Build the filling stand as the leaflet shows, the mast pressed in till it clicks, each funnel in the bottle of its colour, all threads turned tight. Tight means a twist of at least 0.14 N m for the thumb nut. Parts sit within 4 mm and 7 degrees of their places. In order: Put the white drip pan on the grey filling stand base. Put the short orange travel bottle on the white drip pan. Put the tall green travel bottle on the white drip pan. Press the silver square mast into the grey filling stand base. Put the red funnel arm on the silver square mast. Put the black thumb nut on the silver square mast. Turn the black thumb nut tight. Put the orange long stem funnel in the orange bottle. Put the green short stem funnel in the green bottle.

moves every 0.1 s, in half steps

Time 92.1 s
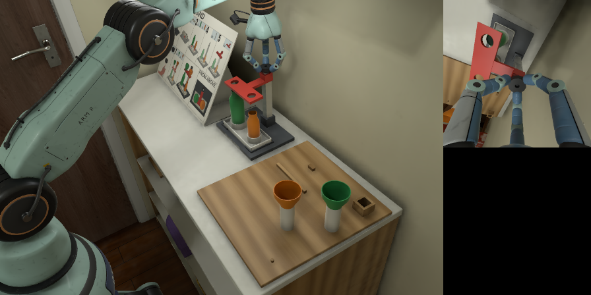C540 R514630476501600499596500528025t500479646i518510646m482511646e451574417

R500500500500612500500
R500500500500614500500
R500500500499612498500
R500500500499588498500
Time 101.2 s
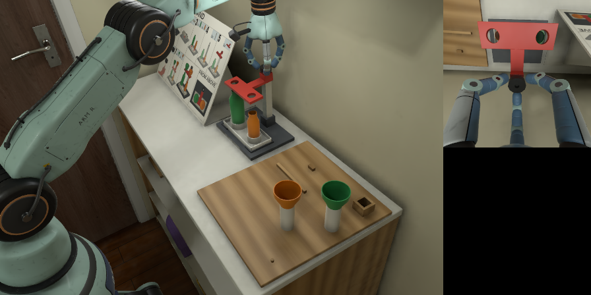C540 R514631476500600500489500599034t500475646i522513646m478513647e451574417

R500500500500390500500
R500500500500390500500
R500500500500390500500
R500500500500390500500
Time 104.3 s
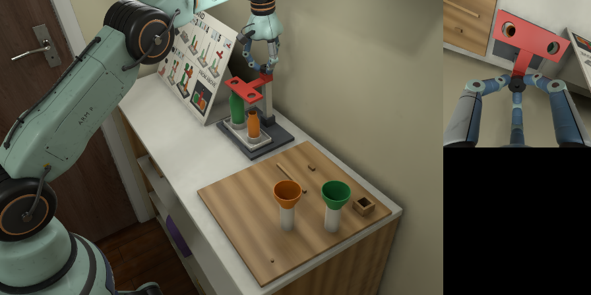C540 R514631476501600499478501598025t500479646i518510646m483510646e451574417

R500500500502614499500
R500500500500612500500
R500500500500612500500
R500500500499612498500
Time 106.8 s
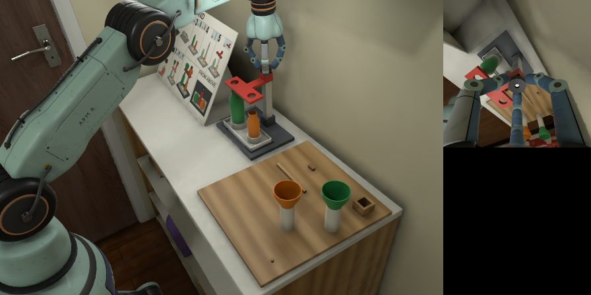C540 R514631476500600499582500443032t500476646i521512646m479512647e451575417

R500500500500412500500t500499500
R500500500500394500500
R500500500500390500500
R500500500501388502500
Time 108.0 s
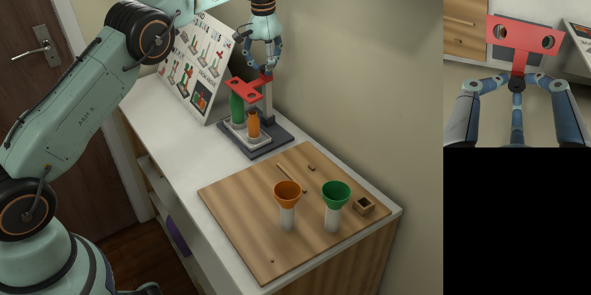C540 R514631476500600500473500596033t500475646i521512647m479512647e451575417

R500500500500388500500
R500498500500388500500
R500500500501388502500
R500500500501390502500
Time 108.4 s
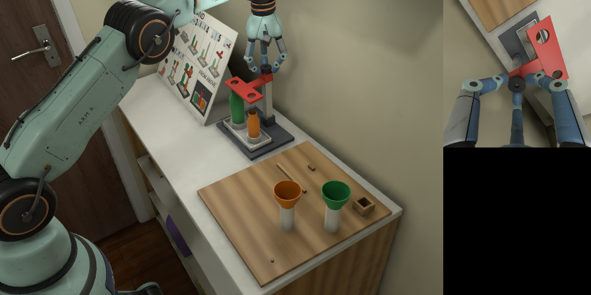C540 R514631476500600500409500542033t500475646i521512647m479512647e451574416

R500500500500390500500
R500500500500390500500
R500500500500394500500
R500500500500426500500
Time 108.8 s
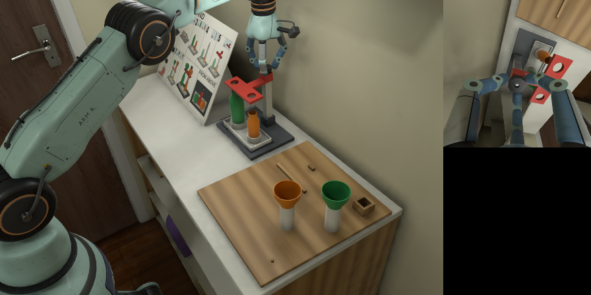C540 R514631476500600500408500461033t500475646i521512647m479512647e451575417

R500500500500470500500
hold
hold
Rt500503500i497499500m503498500
Rt500505500i496498500m505497500
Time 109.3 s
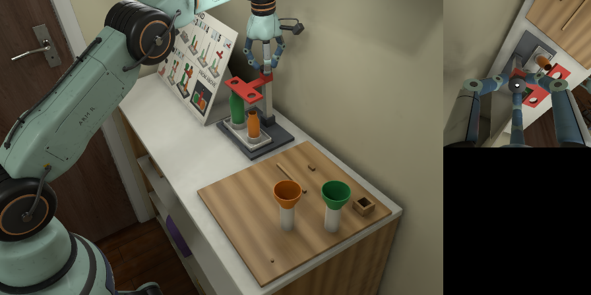C540 R514631476500600499414500449032t500475646i521512647m479512647e451575417

Ri496498500
Rt500505500i499500500m501500500
Rt500504498i494497497m506496497
Rt500509496i488493494m513492493
R500500500500504500500t500513493i482489490m519489489
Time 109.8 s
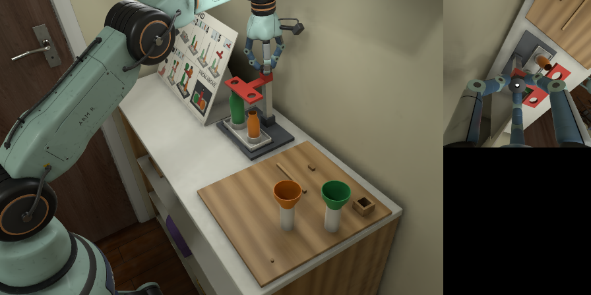C540 R514631476500600499414500449026t500479646i518511646m482511647e451575417

R500500500500538500500
R500500500500584500500
R500498500500608500500m516489491
R500498500499614498500
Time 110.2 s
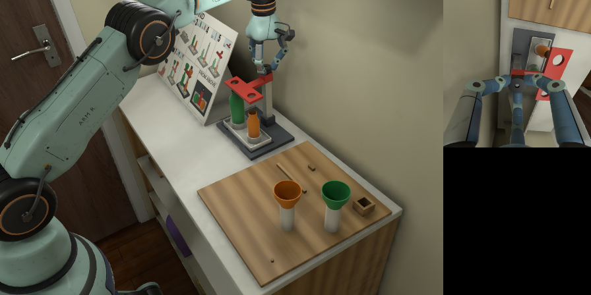C540 R514631476500600500400500500025t500480646i518510646m483511646e451575417

R500498500499614498500
R499498498500612500500
R499498498500612500500
R500498500499614498500
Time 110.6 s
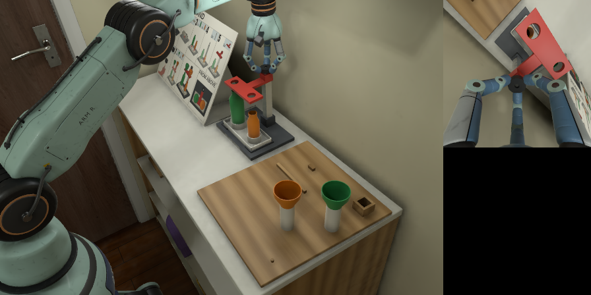C540 R514631476500600500435500576025t500479646i518510646m483511646e451574416

R500498500499614498500
R499498498502612499500
R499500498502612499500
R498498501499614498500
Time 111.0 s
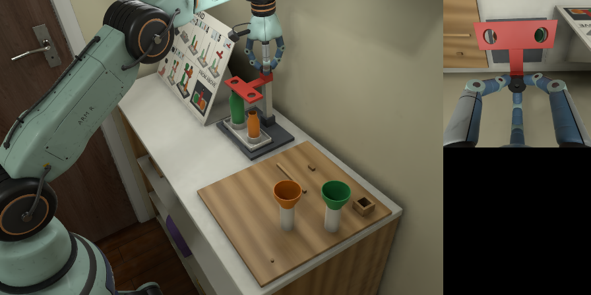C540 R514631476501600500515500599025t500480646i518510646m483511646e451574416

R498498501499614498500
R498500501500614500500t500513494i483491491m516488491
R498498501500602500500
R500498500500592500500
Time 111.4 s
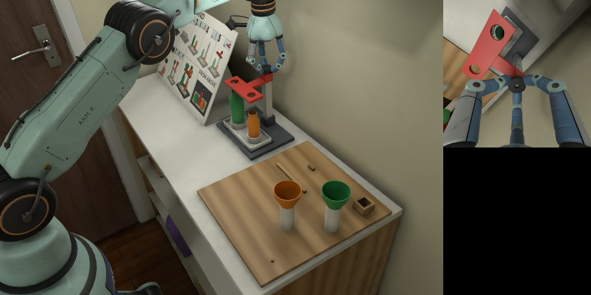C540 R514631476501600499583500555025t500479646i517511646m482510646e451574417

R498498501500588500500
R498498501500586500500
R498498501499584498500
R498498501499586498500
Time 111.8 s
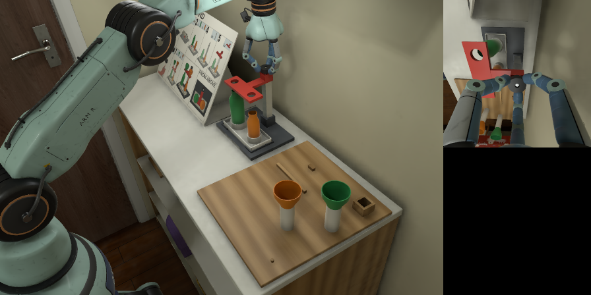C540 R514631476500600498600500492025t500479646i520508646m484512646e451575417

R499498503502586499500i480495491m513485491
R499498504502584499500
R501500502499558498500i478498491m511483491
R500500500499522498500i479502492m511480491
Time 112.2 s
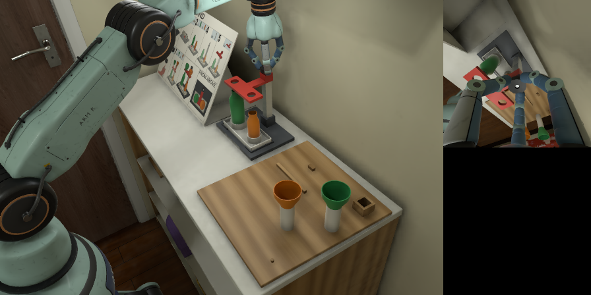C540 R514631476500600499580499440024t500480645i519503645m486515646e451575417

R500498500500506500500i479505492m510478490
hold
Ri478507492m509476490
hold
hold
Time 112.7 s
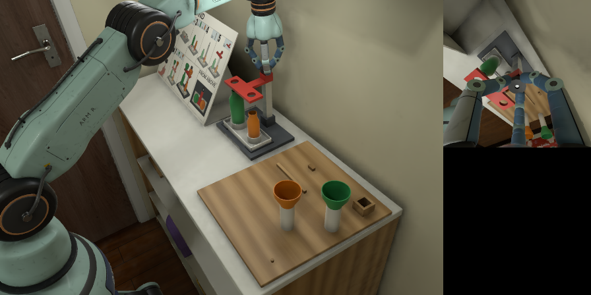C540 R514631476500600499579499439023t500481645i519503645m486515646e451575417

R499498498
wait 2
R499496498t500507497i487501495m508487494
R499494498t500501499i498501499m501497499
R499494498t500498500i501501500m498501500
R499490498t500497500i503503500m496501500
R499476498t500492500i506506500m492503500
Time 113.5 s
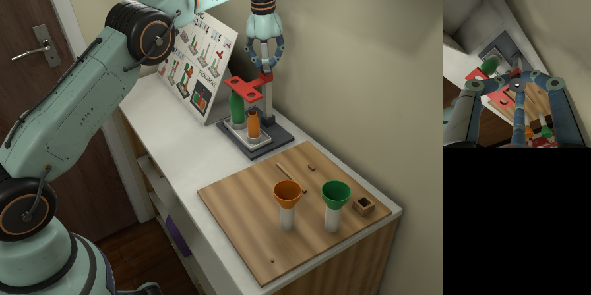C540 R514630476500600499579499439029t500478646i522504646m484516646e451575417

R499468498499502498500t500479500i518515500m481507500
R493476485489512493500t500483501i514514501m483505501
R486488475479524486500i509510501m488503500
R480494481470534478500i502505500m495500500
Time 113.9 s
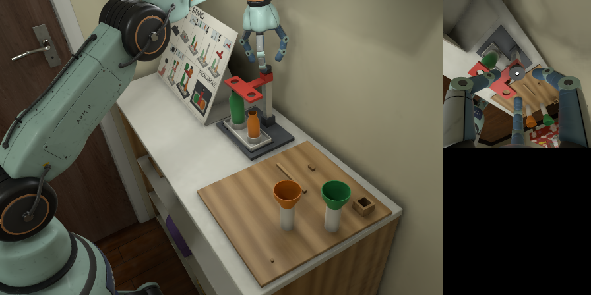C540 R513625473505599491572490432064t500459646i536518646m466521647e449571417

R476498489465540475500i500502500
R483506480477530474500
R490512461491518471500
R498512440508504479500
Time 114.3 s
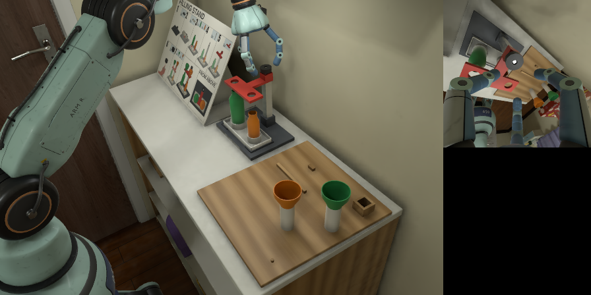C540 R509626467520594472551465421066t500459647i536520646m465521647e442564417

R514516422527492485500
R526516410536488495500
R532510402538490507500
R534506401529490514500
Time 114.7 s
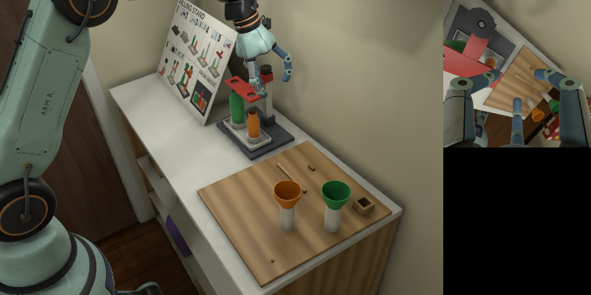C540 R515629449525597496554482418066t500459647i536520646m465521647e436545396

R529506399519486515500
R519508398509478508500
R504510398501468497500
R491512398497466490500
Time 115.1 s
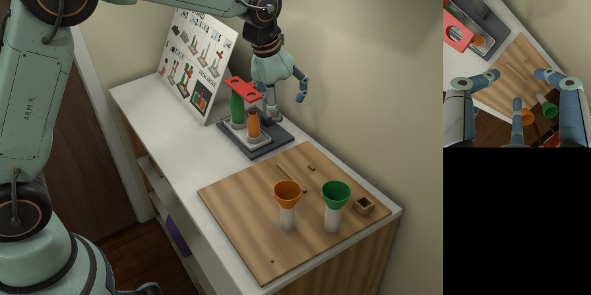C540 R519631427520598509568492428066t500459647i536520646m465521647e434539384

R485514398493470485500
R486518395493478483500
R489520390493486485500
R491522390495490489500
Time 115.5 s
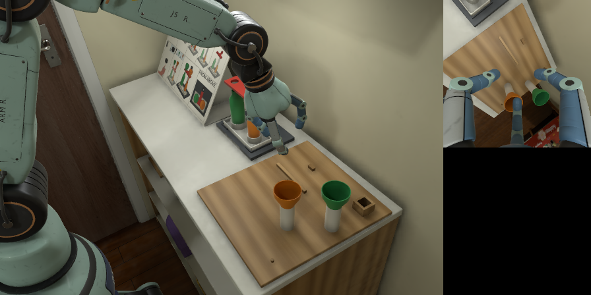C540 R516635403530595509579481441066t500459647i536520646m465521647e425533375

R493526391493494492500
R496528407494498494500
R498528434495500497500
R499520463496500499500
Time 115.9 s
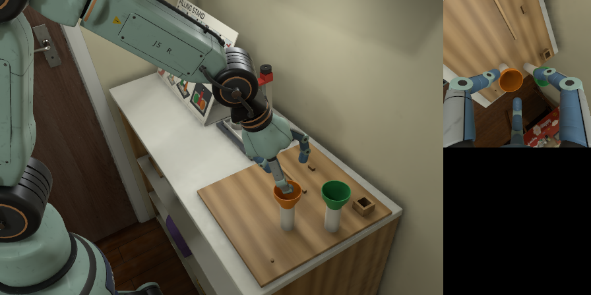C540 R515641383534594507579475444066t500459647i536520646m465521647e423532371

R502510485
hold
R500500500
hold
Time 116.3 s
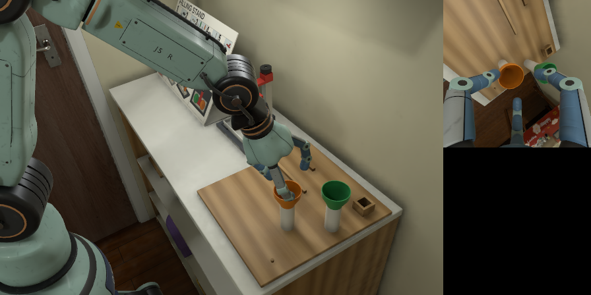C540 R515642381534594506579475445066t500459647i536520646m465521647e424532371

hold
hold
R501502502
hold
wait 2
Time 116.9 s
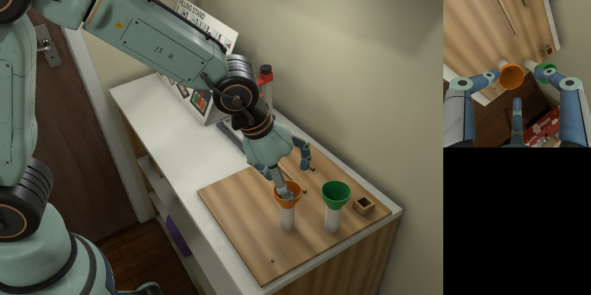C540 R515642381534594506579475445066t500459647i536520646m465521647e424532371

R497522499498500501500
R496544499496498501500
R498550501
R500542500
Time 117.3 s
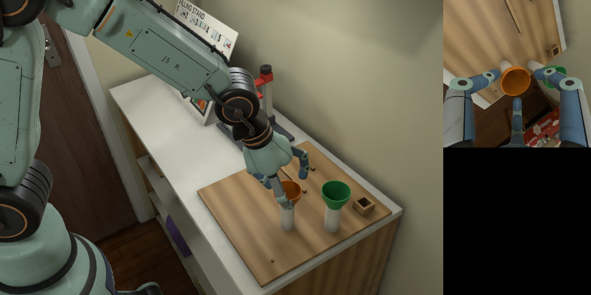C540 R515650381534594505580474446066t500459647i536520646m465521647e428534372

R500524500
R498508501
hold
hold
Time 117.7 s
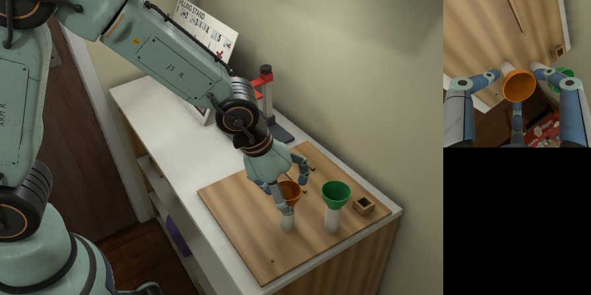C540 R515653381534594505580474446066t500459647i536520646m465521647e430535372

Rt500505500i496498500m504497500
hold
Rt500505500i496498500m504497500
Rt500505500i496498500m505497500
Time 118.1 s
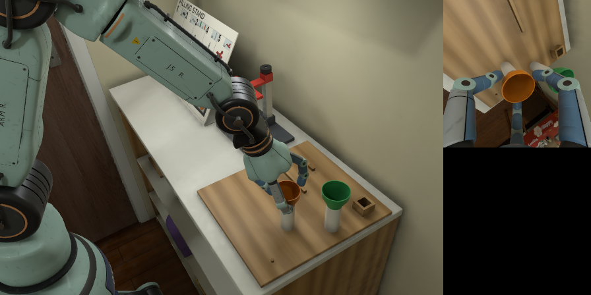C540 R515653381534594505580474446057t500464647i533518646m468518647e430535372

Rt500505500i496498500
Rt500505500i500501500m505498500
Rt500502499i496498499m504498499
Rt500505498i492495498m508495497
Rt500508497i487492496m512492495
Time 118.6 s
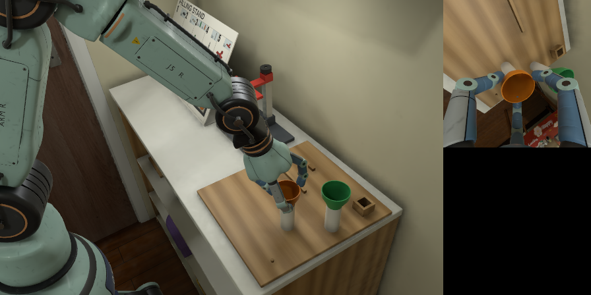C540 R515653381534594505580474446052t500467646i531518646m471517646e430535372

Rm511493496
R500496500m510494497
R500468500i489494497m510495497
R500436500
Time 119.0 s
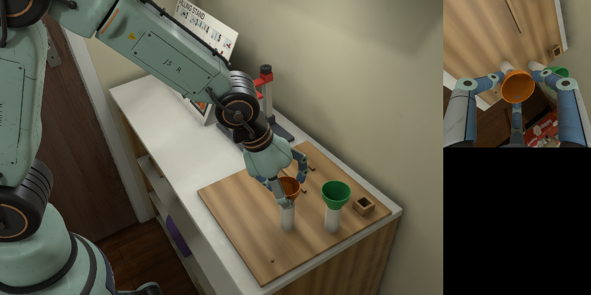C540 R515648381534594505580474446051t500467646i530517646m471516646e428534372

R500410500
R501400504
R495414525499494498500
R487438552501488496500
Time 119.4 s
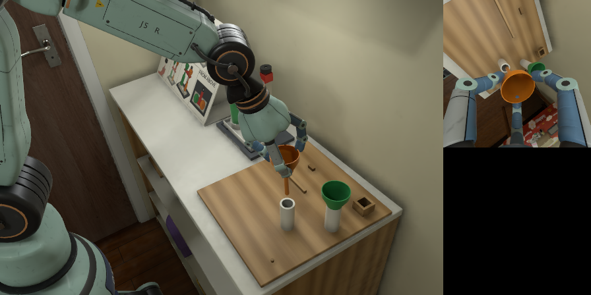C540 R514628385535594506581473448051t500467646i530517646m471516646e417530370

R481454581503484495500
R476464599502478493500
R475468608503476491500
R474470611506474492500
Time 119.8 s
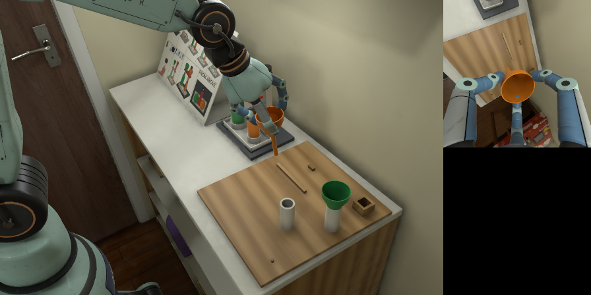C540 R509620407539591513587468461051t500467646i530517646m471516646e411528370

R475472608506474492500
R475472608506476492500
R475472608506476492500
R476472610506474494500
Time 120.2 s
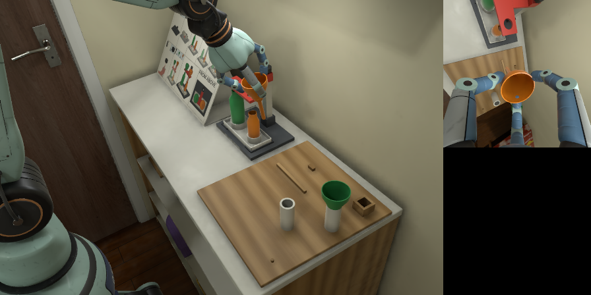C540 R503613431541588523590464477051t500467646i530517646m471516646e410528371

R475476608506474494500
R477480601506476494500
R481492581506482494500
R488504556505488496500
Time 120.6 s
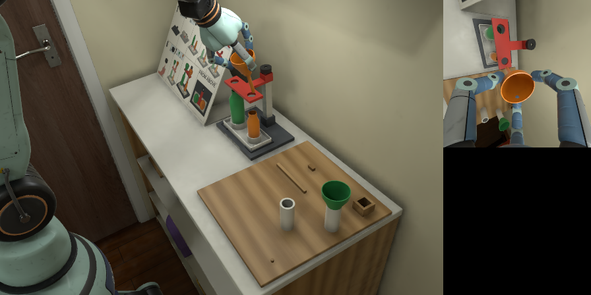C540 R499610451541585532591460489051t500467646i530517646m471516646e412529375

R494504529504492499500
hold
hold
hold
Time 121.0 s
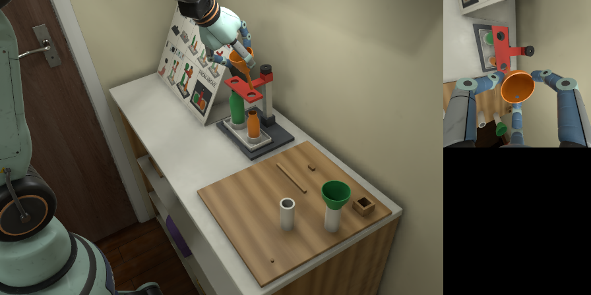C540 R498611454540585534591460491051t500467646i530517646m471516646e413530376

R503516503496500508500
R508530506492500515500i490493497m511496497
R514538510490500516500
R516540512488500514500
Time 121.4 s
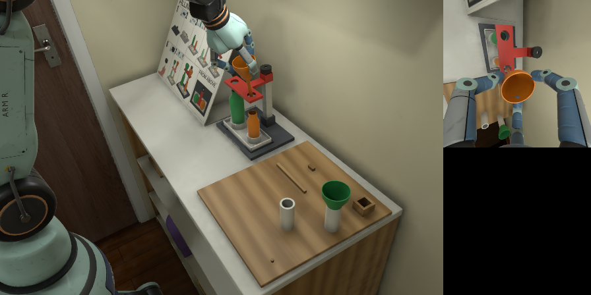C540 R500617455532590529595469493051t500467646i531517646m472517646e418532380

R514542510487500512500
R512542511489500512500
R509544508492500509500
R506546505494500506500
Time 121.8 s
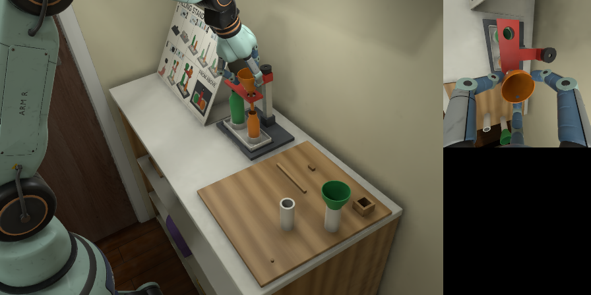C540 R502627457524595522597476496051t500467646i531517646m472517646e426537388

R503538501497500503500t500508498i489494497m510494497
R500528500
R500514500
hold
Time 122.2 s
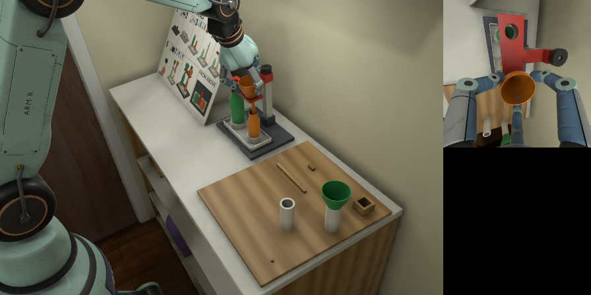C540 R502632457523595521597477496048t500468646i529516646m473516646e429539390

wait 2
Rt500504499i495497499m504498499
Rt500501500i499500500m501500500
Rt500498500i502501500m498501500
Rt500496500i504502500m497502500
Rt500491500i507504500m493504500
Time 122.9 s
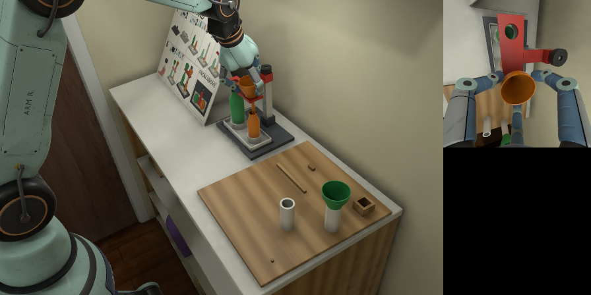C540 R502632457523595521597477496053t500466646i532517646m471517646e429539390

Ri505503500m493504500
Ri502502500
hold
R500486500
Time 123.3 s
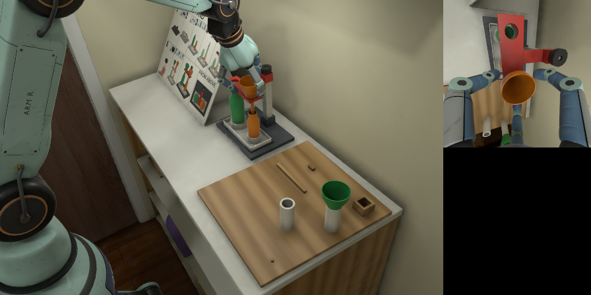C540 R502632457523595521597477496066t500459646i536520646m464521646e429539390

R500460500
R502454485504502499500
R506468460508502493500
R515484439503504491500
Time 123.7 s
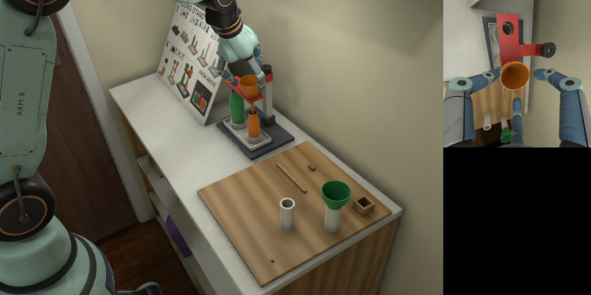C540 R503624453526594524597475494067t500458646i536521646m464521646e425536385

R521496426488508489500
R528500422474508491500
R538494425465506496500
R547496421469504501500
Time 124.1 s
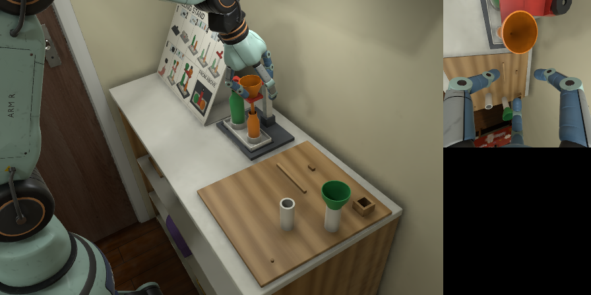C540 R509623436532594508595468494067t500458646i536521646m464521646e424534382

R552504413487500504500
R555514407499498511500
R558522409505498517500
R561528412503500516500
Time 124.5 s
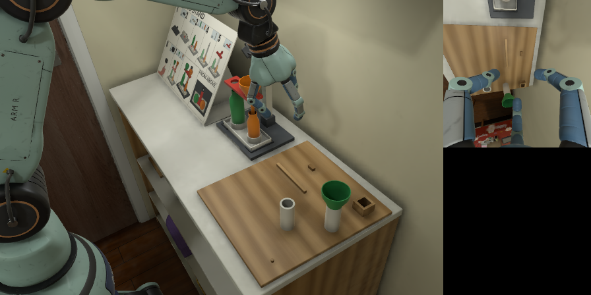C540 R521626416524597505597476496067t500458646i536521646m464521646e431537380

R558534411499500509500
R551534409497500499500
R543532403498502488500
R534532406498502482500
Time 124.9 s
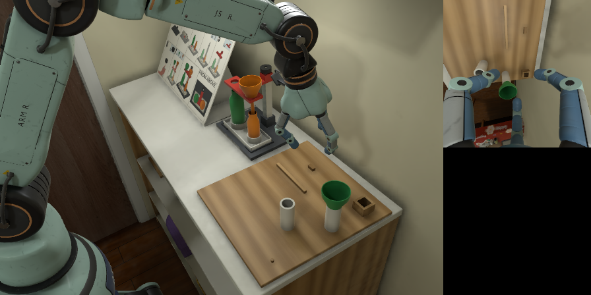C540 R533633396524597505597477496067t500458646i536521646m464521646e439540376

R526538410501502477500
R521538426502502479500
R517532448498502488500
R512524471498500494500
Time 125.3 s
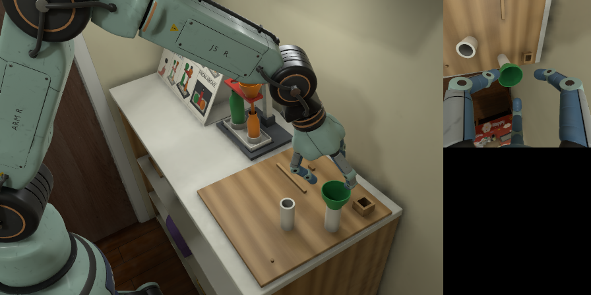C540 R538641379536593505593464495067t500458646i536521646m464521646e440540371

R505512488
hold
hold
hold
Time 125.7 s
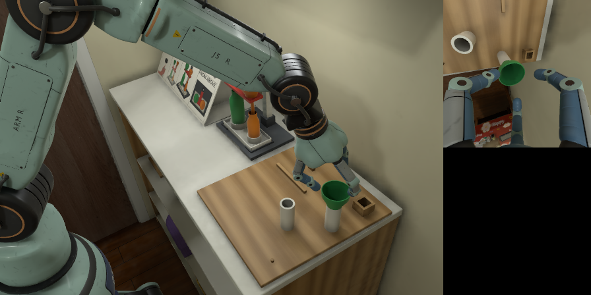C540 R539642378537593505593463495067t500458646i536521646m464521646e441541371

R500522500
R498542501497500499500
R500546500
R498542501
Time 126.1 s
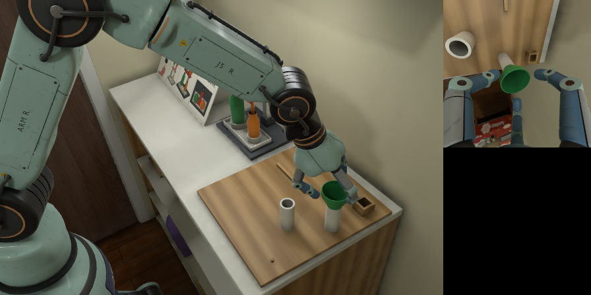C540 R539649378537593504593463495067t500458646i536521646m464521646e444543372

R500524500
hold
hold
hold
Rt500505500i496498500m504498500
